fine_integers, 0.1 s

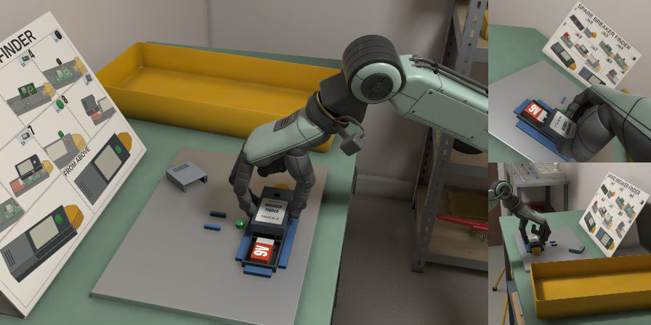R 557 -62 51, -1 1 -100, 91 -41 -1, 43, tips 20 24 149, 30 87 150, 8 87 150, -13 52 67. Camera 722 608 600, -15 -81 -56, -98 18 0
55658,-6163,5146,-26282,-17053,8,4315,2008,2434,14857,3047,8655,14991,811,8663,14953,-1342,5179,6715

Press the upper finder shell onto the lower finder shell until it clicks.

55605,-6196,4629,-26287,-17054,0,2856,2543,7143,13148,2778,6240,14368,713,6375,14126,-1339,5183,6707
